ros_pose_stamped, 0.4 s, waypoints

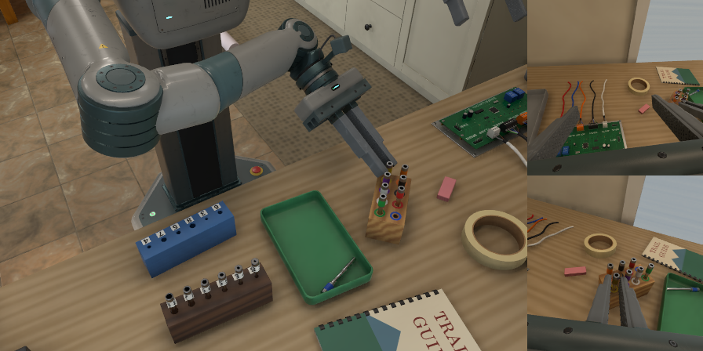R 613 117 80, 83 20 -53, 23 -97 0, 14. L 525 392 234, 82 -18 -54, -9 -98 19, 128. Camera 1022 -307 650, -62 30 -72, 48 88 -4
right_pose: {position: {x: 0.6127, y: 0.1168, z: 0.0804}, orientation: {x: -0.868, y: -0.104, z: -0.483, w: 0.056}}
right_gripper: {position: 0.0141}
left_pose: {position: {x: 0.5251, y: 0.3921, z: 0.2341}, orientation: {x: 0.877, y: 0.005, z: 0.469, w: 0.107}}
left_gripper: {position: 0.1280}

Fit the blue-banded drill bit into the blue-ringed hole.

right_pose: {position: {x: 0.6053, y: 0.1066, z: 0.1096}, orientation: {x: -0.884, y: -0.071, z: -0.453, w: 0.088}}
left_pose: {position: {x: 0.5252, y: 0.3919, z: 0.2341}, orientation: {x: 0.876, y: 0.004, z: 0.470, w: 0.107}}
